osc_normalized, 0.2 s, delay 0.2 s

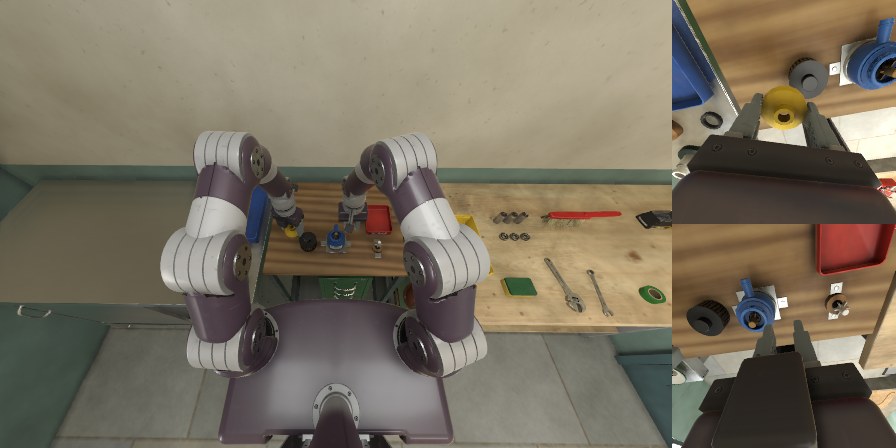R 448 -55 132, -1 0 -100, 1 -100 0, 28. L 445 162 124, 0 -1 -100, -40 -92 1, 58. Base. Head 0 57. Camera 13 0 834, 54 0 -84, 0 -100 0

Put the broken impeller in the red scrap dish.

[-0.003, 0.077, -0.047, -0.004, 0.000, 0.000, 0.40, 0.001, 0.054, 0.000, 0.000, 0.000, 0.029, 0.00, 0.000, 0.000, 0.000, 0.000, 0.000]
